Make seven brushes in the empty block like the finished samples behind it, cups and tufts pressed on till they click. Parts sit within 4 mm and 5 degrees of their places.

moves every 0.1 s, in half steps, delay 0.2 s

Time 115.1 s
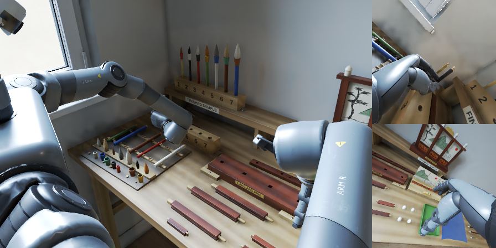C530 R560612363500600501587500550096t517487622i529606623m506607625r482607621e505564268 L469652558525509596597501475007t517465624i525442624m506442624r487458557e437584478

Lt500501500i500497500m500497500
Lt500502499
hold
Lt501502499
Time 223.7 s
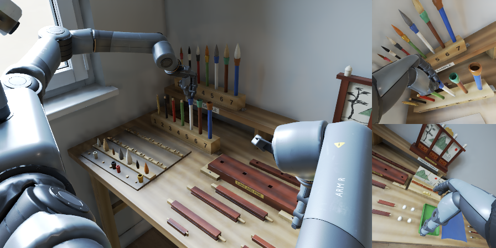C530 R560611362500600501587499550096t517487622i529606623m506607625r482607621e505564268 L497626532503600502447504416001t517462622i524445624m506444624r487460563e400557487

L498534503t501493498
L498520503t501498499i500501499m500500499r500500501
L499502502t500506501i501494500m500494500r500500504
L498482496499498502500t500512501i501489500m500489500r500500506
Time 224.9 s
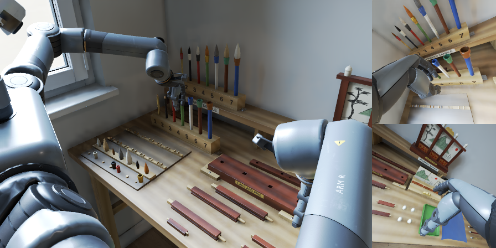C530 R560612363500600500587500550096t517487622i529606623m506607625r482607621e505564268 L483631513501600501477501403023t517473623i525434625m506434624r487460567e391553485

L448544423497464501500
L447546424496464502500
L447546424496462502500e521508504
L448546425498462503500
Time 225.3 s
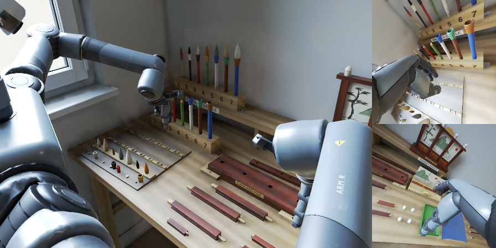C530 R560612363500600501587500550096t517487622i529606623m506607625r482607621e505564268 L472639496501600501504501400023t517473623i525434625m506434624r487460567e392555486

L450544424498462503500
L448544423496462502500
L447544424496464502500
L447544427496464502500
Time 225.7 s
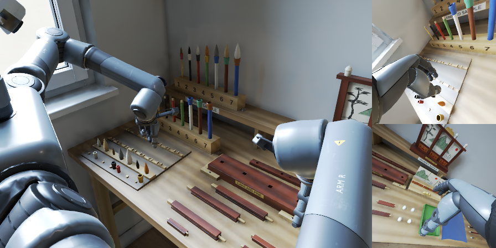C530 R560612363500600501587500550096t517487622i529606623m506607625r482607621e505564268 L461648480501600501532500405023t517473623i525434625m506434624r487460567e397559487

L451540429499464502500
L461532443499472502500
L473522461499480502500
L485512478
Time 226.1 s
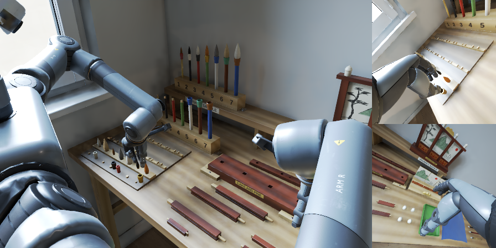C530 R560612363500600500587500550096t517487622i529606623m506607625r482607621e505564268 L450657465500600500554500416023t517473623i525434625m506434624r487460567e403565488

hold
hold
hold
L500500500498498499500
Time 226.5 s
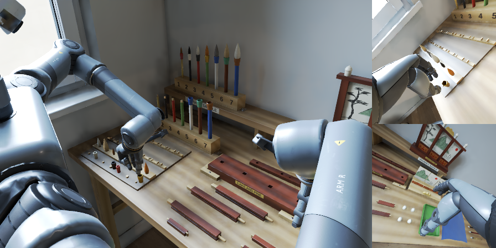C530 R560612363500600501587500550096t517487622i529606623m506607625r482607621e505564268 L448658462500600500558500418023t517473623i525434625m506434624r487460567e404567488

hold
L499500502500500500500
hold
hold
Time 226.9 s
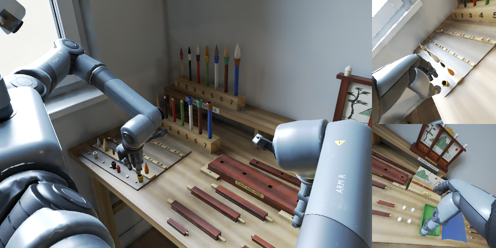C530 R560612363500600501587500550096t517487622i529606623m506607625r482607621e505564268 L448658462500600500558500419023t517473623i525434625m506434624r487460567e404567488

hold
L507512507
L515524514
L513530513
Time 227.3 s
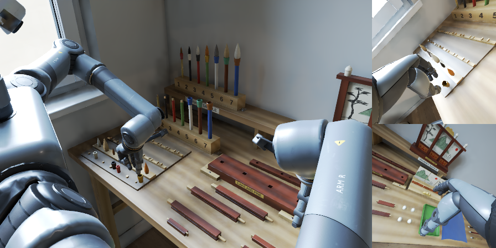C530 R560612363500600501587500550096t517487622i529606623m506607625r482607621e505564268 L449659463500600500558500419023t517473623i525434625m506434624r487460567e404567488

L509532508e520510499
L505528503e517510499
L503522502t500497500i500502500m500502500
L500514500t500495500i500505500m500504500
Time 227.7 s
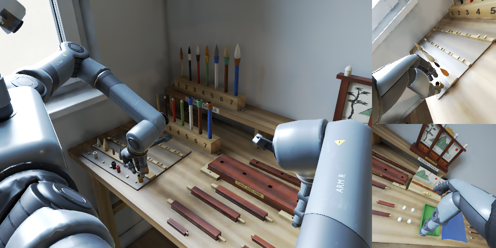C530 R560612363500600500587500550096t517487622i529606623m506607625r482607621e505564268 L451666465500600500558500419023t517473623i525434625m506434624r487460567e408570488

L500506500m500504500
Lt500496500i500505500m500505500
Lt500496500i500505500m500505500
Lt500501500i500505500m500499500
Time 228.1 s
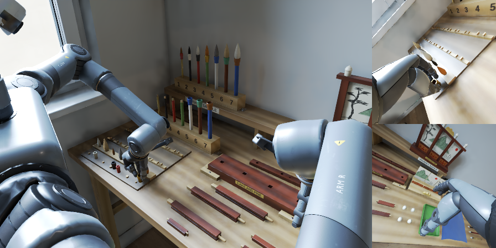C530 R560612363500600500587500550096t517487622i529606623m506607625r482607621e505564268 L451668465500600500558500419014t517469624i525438625m506438625r487460567e408571488

Lt500496499i500501499m500501499
Lt501489497i500503498m500504498r500500498
Lt501487496i500503498m500505498r500500497
Lt501489497i500504499
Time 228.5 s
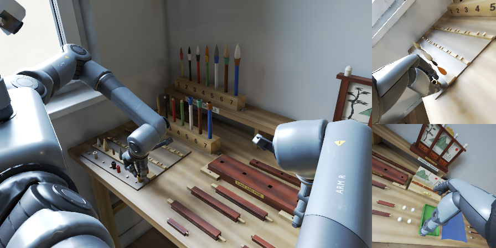C530 R560612363500600501587500550096t517487622i529606623m506607625r482607621e505564268 L451668465500600500558500419012t517468624i525440624m506438624r487460566e408571488

L500490500i500505499m500506498r500500497
L500466500i500506498r500500497
L504440508500504500500t501490497r500500497
L512420525499512504500r500500497
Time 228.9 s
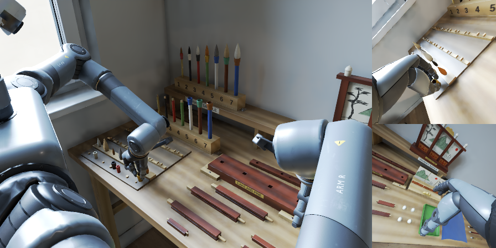C530 R560612363500600500587500550096t517487622i529606623m506607625r482607621e505564268 L451665465500600500558500419011t517467623i525440625m506439625r487460562e407570488

L522416543502522508500t501489497r500500497
L534434558502530511500t501488496m500507497
L542454568501534513500t501487496i499506498r500499498
L543464573501536513500
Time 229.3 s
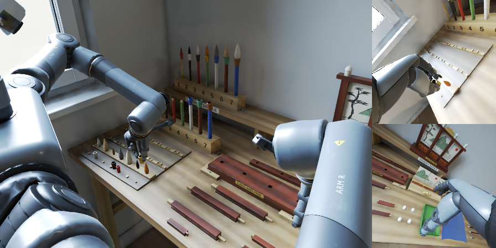C530 R560612363500600501587500550096t517487622i529606623m506607625r482607621e505564268 L456648474495600500545503411011t517467623i525440624m506439624r487460559e401560487

L543466573501536513500t501486496i499507498m500508497r500499499
L541466572501536513500r500499499
L542464571502538511500r500499499
L540466570502538511500r500499499
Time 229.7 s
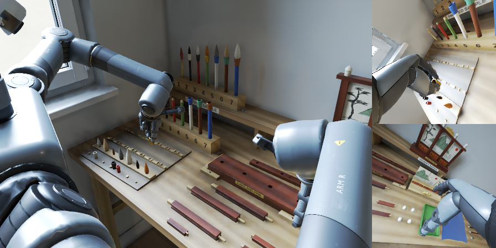C530 R560612363500600501587500550096t517487622i529606623m506607625r482607621e505564268 L465641490485599503520506402010t517466623i525440624m506439624r487458557e400557487

L541466572504536512500
L541466572504536512500e507486497
L540464570502536511500
L540464570501536513500
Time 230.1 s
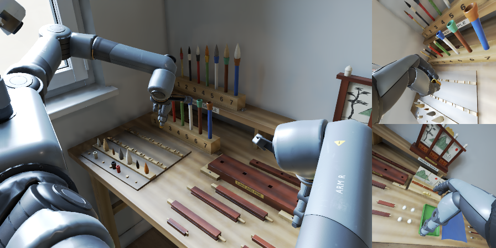C530 R560612363500600501587500550096t517487622i529606623m506607625r482607621e505564268 L473634506476597509492507401010t517466623i525441624m506439625r486457556e400554486

L540466570501536513500
L540466570502538511500
L542466571502536511500
L541468572502536511500
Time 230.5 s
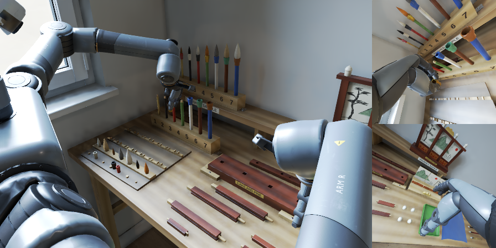C530 R560612363500600501587500550096t517487622i529606623m506607625r482607621e505564268 L482626521470594516465505406010t517466623i525441624m506439625r486457556e402553486

L540478567503532509500
L537496553503520507500
L530510534
L516510515
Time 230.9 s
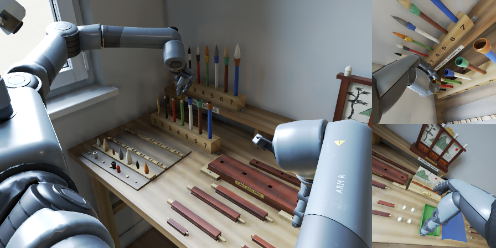C530 R560612363500600501587500550096t517487622i529606623m506607625r482607621e505564268 L490622536466591523446501416010t517466623i525441624m506439625r486457556e408554486

L503504502501502498500
hold
hold
L500500500
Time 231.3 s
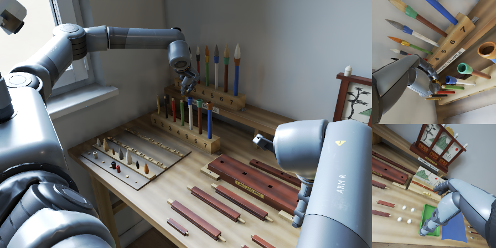C530 R560612363500600500587500550096t517487622i529606623m506607625r482607621e505564268 L492623538467591524445502417010t517466623i525441624m506439625r486457556e410555486

hold
hold
hold
L497508501
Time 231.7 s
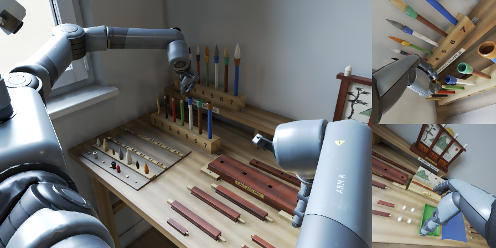C530 R560612363500600500587500550096t517487622i529606623m506607625r482607621e505564268 L492623538467591524445502417010t517466623i525441624m506439625r486457556e410555486

L496516502
L495520504
L498518503
L499514502
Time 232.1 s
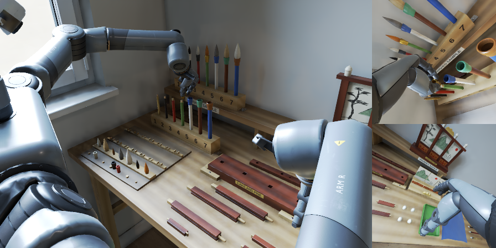C530 R560612363500600501587500550096t517487622i529606623m506607625r482607621e505564268 L492626538467591524445502417010t517466623i525441624m506439625r486457556e410556486

L497508501
L493504503
L491502506498500499500
L488498507492500487500
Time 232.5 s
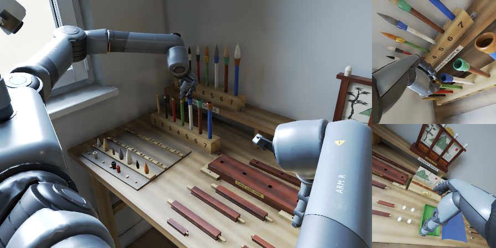C530 R560612363500600501587500550096t517487622i529606623m506607625r482607621e505564268 L491628539467591524445502417010t517466623i525441624m506439625r486457556e410557486

L487496508483500475500
L486494510480500468500
L487496508479500467500
L490498508479500467500
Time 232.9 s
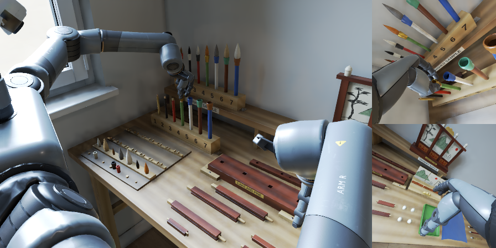C530 R560612363500600501587500550096t517487622i529606623m506607625r482607621e505564268 L489628540481597514445502416010t517466623i525441624m506439625r486457556e402557487

L491500506479500470500
L494500506489500481500
L498500503496500492500
hold
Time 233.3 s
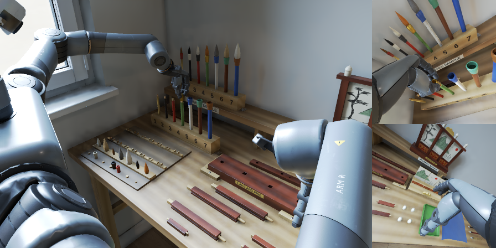C530 R560612363500600501587500550096t517487622i529606623m506607625r482607621e505564268 L488628541502600501446502416010t517466623i525441624m506439625r486457556e394558487

hold
hold
hold
L500502500t500493498i500503499m500504498
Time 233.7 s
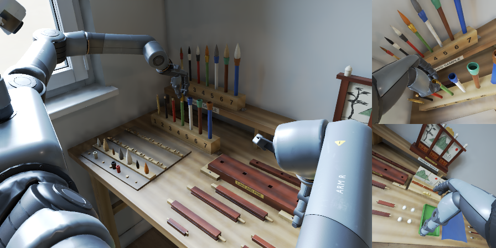C530 R560612363500600500587500550096t517487622i529606623m506607625r482607621e505564268 L488629541502600500446502416010t517466623i525441624m506439625r486457556e394558487

L500504500t500499500i500501500m500501500
Lt500501500i500499500m500499500
Lt500501500i500498500m500498500
Lt500502500i500498500m500498500
Lt500502500i500497500m500497500
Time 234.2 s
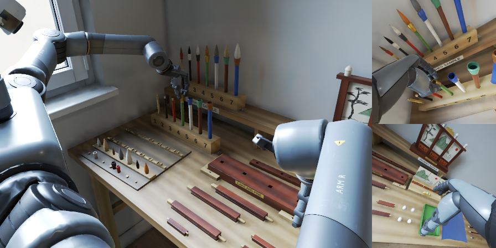C530 R560612363500600500587500550096t517487622i529606623m506607625r482607621e505564268 L488629541502600500446502416014t517469624i525439625m506437625r486457556e394558487

Lt500503500i500496500m500496500
Lm500498500r500501503
Lt500502500r500502506
Li500499500r500502508
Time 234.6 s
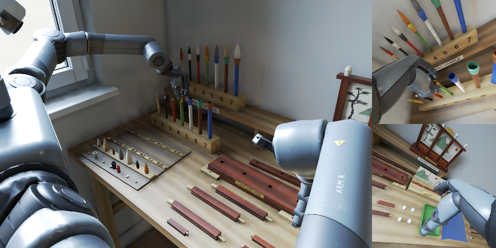C530 R560612363500600501587500550096t517487622i529606623m506607625r482607621e505564268 L488629541502600500446502416021t516471624i525435625m506433625r487458557e394558487

L498490499
L498480499t500496500i500503500m500503500r500500505
L499480502t500494500i500505500m500506500
L499488502
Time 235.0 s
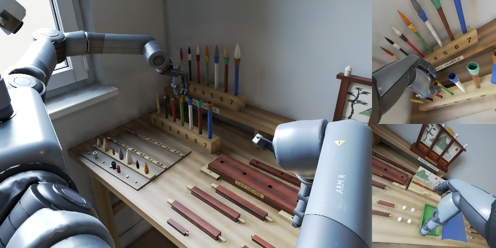C530 R560612363500600500587500550096t517487622i529606623m506607625r482607621e505564268 L488627541502600500446502416021t516472624i525435625m506434625r487460565e393558487

L500494500t500495500i500505500m500506500
L500498500t500498500m500502500
Lt501488496i500506498m500506497r500500499
L500502500t500498500i500502500m500502500r500501500
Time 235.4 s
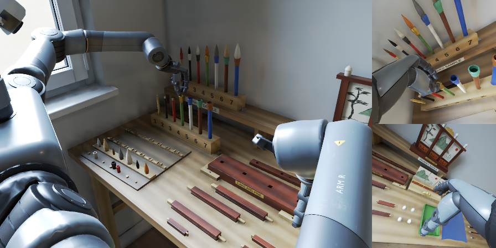C530 R560612363500600500587500550096t517487622i529606623m506607625r482607621e505564268 L488625541502600500446502416008t517465624i525441625m506441625r487459567e393557486

L499508502t501491497i500505499m500505498r500500499
L499516502t502482493i499509497m500509496r500500497
L499522502t500503501i500499500m500499500r500500501
L499524502i500498501m500496502r500500501
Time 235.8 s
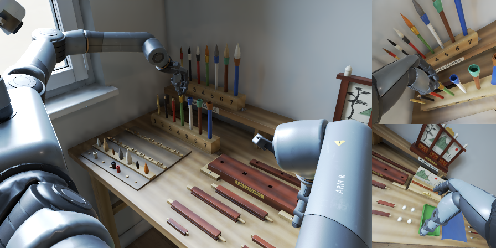C530 R560612363500600501587500550096t517487622i529606623m506607625r482607621e505564268 L488627541502600500445501416000t517456621i524445624m506447622r487460565e394558487

L499528502
L498532503t500508503m500493505
L499532502t500508502m500491506
Lt500509503m500489507
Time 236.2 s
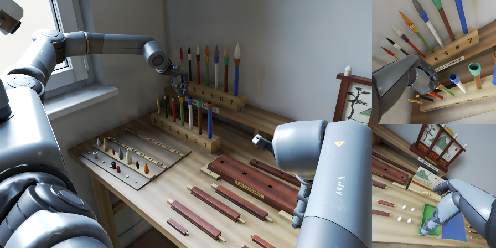C530 R560611363500600501587499550096t517487622i529606623m506607625r482607621e505564268 L488628542503600501446503416000t517458622i524443625m506450620r487460566e394559487

Lt500509503m500487508
Lt500510503m500486509
L498528499t500514503i500497500m500481509
L498516499t500522502i501492500m500473508
L499500497t500526501i501491500m500468508
L498478496499498502500t500527501m500479503e493482496
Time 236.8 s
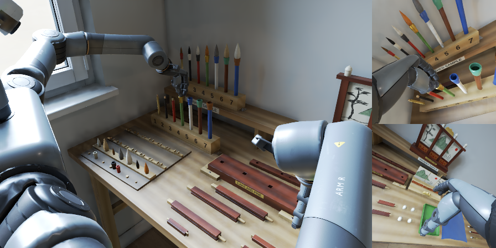C530 R560612363500600501587500550096t517487622i529606623m506607625r482607621e505564268 L488628542503600501446503416000t517459623i524442625m506450621r487460566e394559487

L490458486499494502500t499526501m500503497
L474468471500482500500t499516501m500511497
L462494463498468499500t499493500m500509497
L459518464497462501500t500490500i500501500m500506499
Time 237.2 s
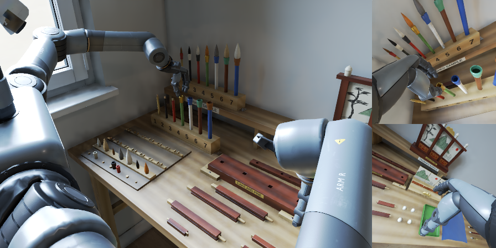C530 R560612364500600500587500550096t517487622i529606623m506607625r482607621e505564268 L487623541502600501449502414039t517485624i525434625m506426626r487460566e392555486

L461526465496462502500
L461526465497462501500t500494500
L458524463497462501500t500495500
L457522460497462501500t500495500
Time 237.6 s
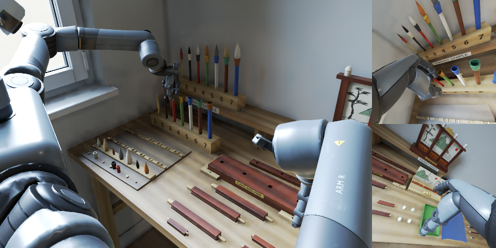C530 R560612364500600500587500550096t517487622i529606623m506607625r482607621e505564268 L478626533502600501475501403026t517477624i525435625m506434625r487460566e387553484

L459522461498462503500t500495499i500503499m500503499
L459524464498462503500t500499500i500499500m500500499
L461526465497462501500i500499500
L459524464497462501500m500499500
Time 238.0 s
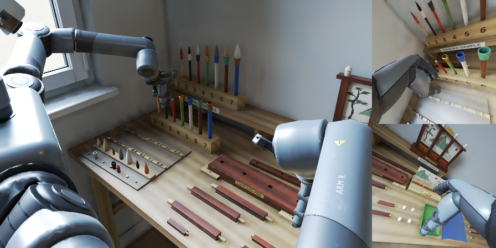C530 R560612363500600501587500550096t517487622i529606623m506607625r482607621e505564268 L469631524502600501503501400019t517471623i525436624m506436624r487460566e385553484

L458522463496462502500
L458522463497462501500m500500501
L459524464499462502500
L459524464499462502500
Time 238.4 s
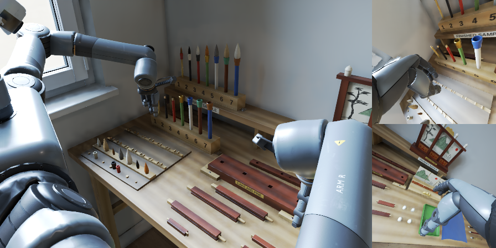C530 R560612363500600501587500550096t517487622i529606623m506607625r482607621e505564268 L460635516501600501531500405021t517472624i525435624m506435624r487460566e384553484

L460524462497462501500
L459522464497462501500
L459522464496462502500
L459522464497462501500
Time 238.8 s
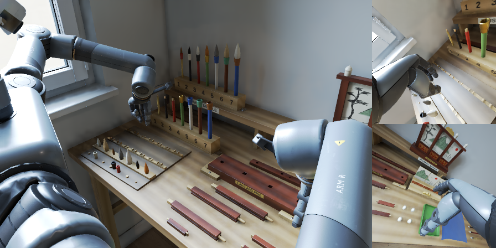C530 R560612363500600500587500550096t517487622i529606623m506607625r482607621e505564268 L451640508501600501557500418021t517472624i525435624m506435625r487460566e384555484

L459522464497462501500
L459522464497462501500
L459522464497462501500
L458522463499462502500
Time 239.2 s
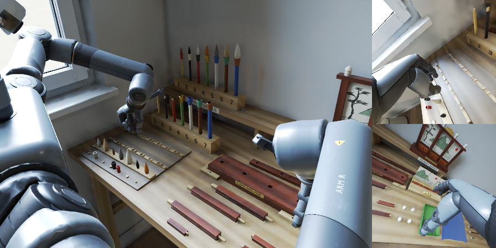C530 R560612363500600500587500550096t517487622i529606623m506607625r482607621e505564268 L442645500501600501578500437021t517472624i525435624m506435625r487460566e383556484

L459522464499462502500
L459522464497462501500
L459522464497462501500
L459522464497462501500
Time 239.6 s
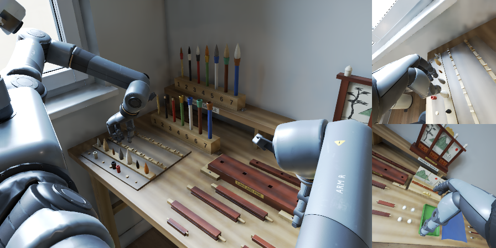C530 R560612363500600501587500550096t517487622i529606623m506607625r482607621e505564268 L433649492500600501592500462021t517472624i525435624m506435625r487460566e382557484

L461524468497466501500
L472530477497474501500e500502500
L484534485498484499500e508504503
L494522494500494500500
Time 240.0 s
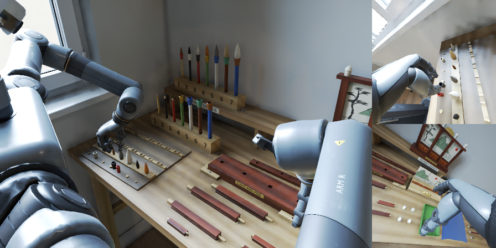C530 R560612363500600501587500550096t517487622i529606623m506607625r482607621e505564268 L424655485500600500599500487021t517472624i525435624m506435625r487460566e380558484

hold
hold
hold
hold
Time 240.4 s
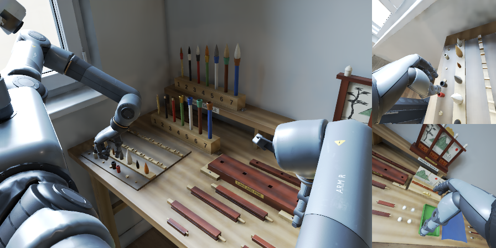C530 R560612363500600500587500550096t517487622i529606623m506607625r482607621e505564268 L423658483500600500600500492021t517472624i525435624m506435625r487460566e381558484

hold
L497520508
L496540514
L498542511
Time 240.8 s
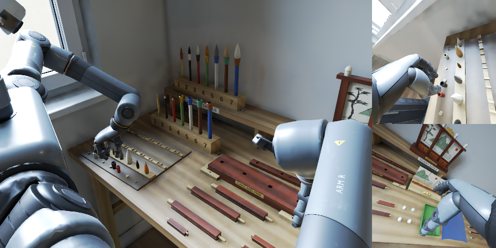C530 R560612363500600501587500550096t517487622i529606623m506607625r482607621e505564268 L423660484500600500600500492021t517472624i525435624m506435625r487460566e381559484

L499534504t500497500i500502500m500503500
L499520502t500494500i500504500m500506500
L498508499i500504500
Lt500495500i500504500m500506500
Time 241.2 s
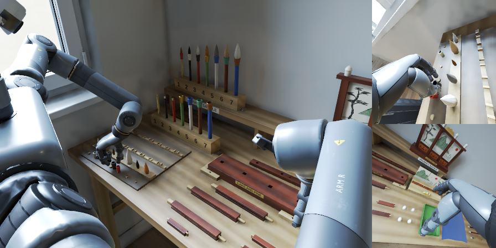C530 R560612363500600500587500550096t517487622i529606623m506607625r482607621e505564268 L422667485500600500600500492016t517470624i525436625m506437625r487460566e384562486

Lt500500499i500504500m500501500
Li500505500m500500499
Li500505500
Li500505500
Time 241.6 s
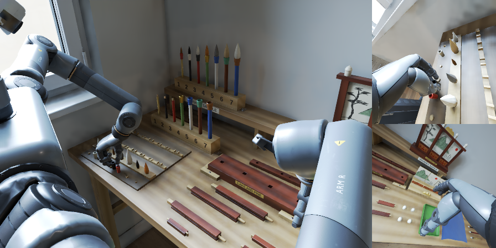C530 R560612363500600501587500550096t517487622i529606623m506607625r482607621e505564268 L422667485500600500600500492012t517469623i525441625m506440625r487460566e384562486

Li500501500m500502500
Lt500494499i500502499m500503499r500500499
Lt501492499m500504499r500500497
Lt501491498i500503498m500504498
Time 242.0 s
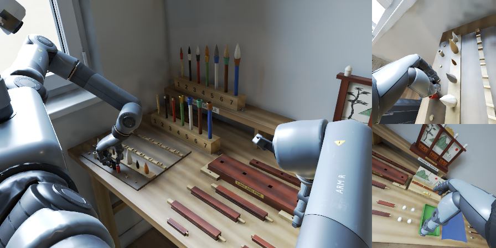C530 R560612363500600501587500550096t517487622i529606623m506607625r482607621e505564268 L422667485500600500600500492010t517469623i524444625m506440625r487460566e384562486

Lt501491498m500505498r500500497
Lt501491497i500504498r500500497
Lt500490497i500504499m500506497r500500497
Lr500500497
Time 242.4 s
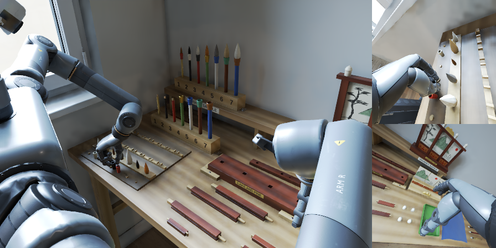C530 R560612363500600501587500550096t517487622i529606623m506607625r482607621e505564268 L422667485500600500600500492008t517467623i524445624m506441625r487460562e384562486

L500496500r500500497
L500474500
L503446502500502500500r500499498
L511424512499512502500
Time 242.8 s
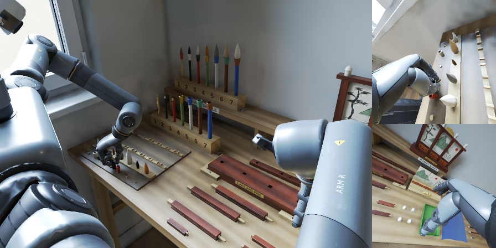C530 R560612363500600500587500550096t517487622i529606623m506607625r482607621e505564268 L422665485500600500600500492007t517466623i524445624m506440624r487460559e383561485

L522418521498522506500m500507497r500499499
L532438531497530508500t501489497i500504499m500508497r500499499
L538464537496536509500t501487496i500505498r500499499
L540478541496538509500t501486496m500509497r500499499
